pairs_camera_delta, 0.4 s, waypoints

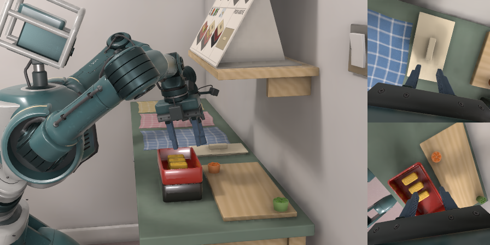R 8 53 1266, 21 94 28, 96 -15 -22, 52. L 58 52 1557, 27 92 26, 12 24 -96, 39. Base. Camera 1281, -2 -97 -24

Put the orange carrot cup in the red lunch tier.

R: position x=+36 y=-7 z=+29 rotation rx=+9.9 ry=+25.9 rz=-2.7 | L: position x=+0 y=+0 z=+0 | base forward=+0 left=+0 turn_left=+0.0
